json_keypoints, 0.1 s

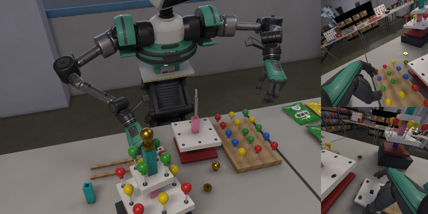R 528 -182 58, 0 45 -89, 100 1 1, 96, tips 15 -9 124, 23 101 126, 6 103 125, -9 41 66, -22 39 59. L 521 255 223, -1 -26 -96, -100 1 0, 46, tips 15 -16 124, 23 -77 126, 7 -78 125, -10 -40 66, -21 -39 59. Base. Camera 1254 -273 754, -82 15 -56, 21 98 -6
{"right": {"points": [527.5, -235.5, 165.0, 469.7, -182.0, 57.5, 585.7, -181.0, 58.2], "thumb": [15.0, -9.3, 123.9], "index": [23.2, 101.4, 125.7], "middle": [6.0, 102.7, 125.4], "ring": [-9.5, 40.6, 66.3], "little": [-21.6, 39.5, 59.2]}, "left": {"points": [521.3, 286.8, 338.9, 487.5, 255.7, 223.2, 553.6, 255.0, 223.0], "thumb": [14.6, -16.4, 124.4], "index": [23.5, -77.2, 125.6], "middle": [6.6, -77.6, 125.1], "ring": [-10.0, -40.0, 65.7], "little": [-21.1, -39.1, 59.4]}, "base": [0.0, 0.0, 0.000]}

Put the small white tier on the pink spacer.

{"right": {"points": [528.0, -236.2, 145.0, 475.4, -181.9, 38.2, 579.7, -181.0, 38.3], "thumb": [15.0, -2.3, 124.5], "index": [23.8, 99.3, 125.8], "middle": [6.0, 97.7, 125.4], "ring": [-9.5, 40.6, 66.4], "little": [-21.5, 39.5, 59.3]}, "left": {"points": [521.3, 286.5, 338.6, 487.5, 255.3, 222.9, 553.7, 254.7, 222.7], "thumb": [14.7, -16.4, 124.4], "index": [23.4, -77.3, 125.6], "middle": [6.6, -77.7, 125.1], "ring": [-10.1, -39.9, 65.7], "little": [-21.5, -39.1, 58.7]}}
